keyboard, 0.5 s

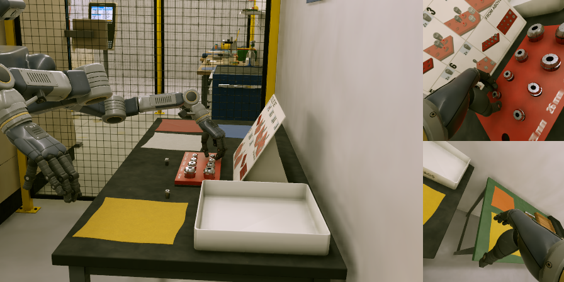R -315 340 828, 0 100 0, 94 0 -34, 96, tips 15 -12 123, 21 106 124, 4 106 125, -13 107 122, -28 104 102. L 17 515 1630, 0 100 0, -87 0 50, 32, tips 15 -23 124, 24 -70 125, 7 -70 125, -10 -41 64, -21 -39 59. Base. Camera 554, 1 27 96, 100 -2 0

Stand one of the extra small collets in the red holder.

L> a37 r38 s5 q1 x1 ring 0 1 0
